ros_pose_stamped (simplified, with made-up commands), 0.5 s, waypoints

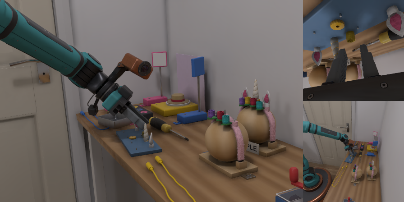R 596 197 53, 56 -43 -71, 62 79 1, 24. Base. Camera 130 -716 352, 47 85 -23, 87 -49 -6
pose: {position: {x: 0.5958, y: 0.1966, z: 0.0531}, orientation: {x: 0.304, y: 0.873, z: -0.122, w: 0.360}}
gripper: {position: 0.0241}
base: {forward: 0.0000, left: 0.0000, turn_left: 0.000}

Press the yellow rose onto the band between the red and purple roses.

pose: {position: {x: 0.5960, y: 0.1962, z: 0.0326}, orientation: {x: 0.303, y: 0.875, z: -0.125, w: 0.358}}
base: {forward: 0.0000, left: -0.0001, turn_left: 0.000}
